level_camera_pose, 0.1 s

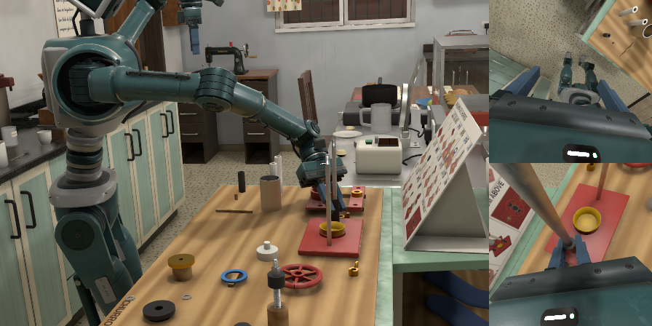R 188 496 1338, 26 71 -66, -93 -1 -37, 19. L -157 147 1820, 0 100 0, 13 0 -99, 110. Base. Camera 1442, -2 27 96, 100 6 0
R547624584526571434407499463019 L461537705500600500513500401110 B500500500

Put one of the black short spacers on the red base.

R547624584526571434407499463036
